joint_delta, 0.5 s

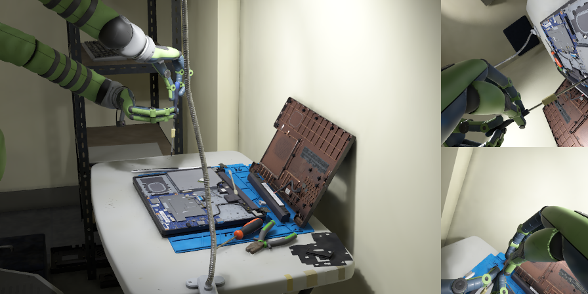R joints 15 10 13 120 -98 -11 67, 629 -219 250, 29 21 -93, 86 37 35, 7, tips 15 31 147, 23 52 143, 6 54 144. L joints -80 86 -68 115 -13 -89 -33, 623 -211 200, 90 -43 0, 43 90 1, 6, tips 15 -31 146, 23 -51 144, 6 -52 143. Torso joints 350. Camera 354 -1687 597, 25 92 -31, 97 -26 0

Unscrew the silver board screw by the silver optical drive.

R500502500497499500501502t500499500i500502500m500501500 L500500500500500500500494t501490500i499507498m500502499
